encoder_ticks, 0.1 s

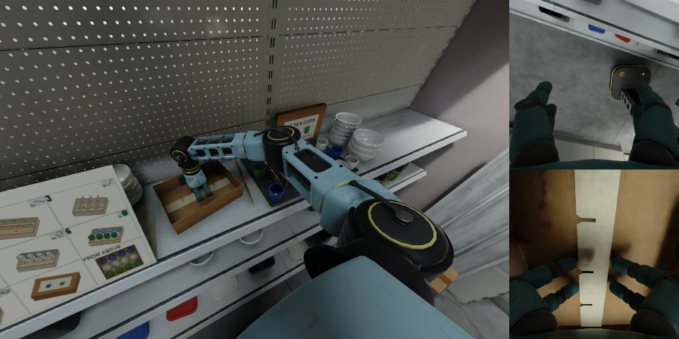R joints 82 28 -96 65 -92 78 42, 575 -179 4, -1 0 -100, -100 7 1, 40, tips 19 -28 112, 19 28 112, -19 28 112, -19 -28 112. L joints 128 104 -120 120 -93 101 -72, 342 441 124, 0 0 -100, 0 -100 0, 112, tips 19 66 131, 19 -66 131, -19 -66 131, -19 66 131. Torso joints 789. Base. Head -42 43. Camera 115 -54 544, 54 -49 -69, -67 -74 0
2983,2366,954,2790,1001,2940,2523,40,19,-28,112,19,28,112,-19,28,112,-19,-28,112,3504,3227,688,3416,985,3193,1234,112,19,66,131,19,-66,131,-19,-66,131,-19,66,131,789,0,0,2048,1570,2541

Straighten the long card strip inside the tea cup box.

2981,2364,953,2787,1000,2938,2521,40,19,-28,112,19,28,111,-19,29,112,-19,-28,113,3504,3227,688,3416,985,3193,1234,112,19,66,131,19,-66,131,-19,-66,131,-19,66,131,788,0,0,2048,1570,2541
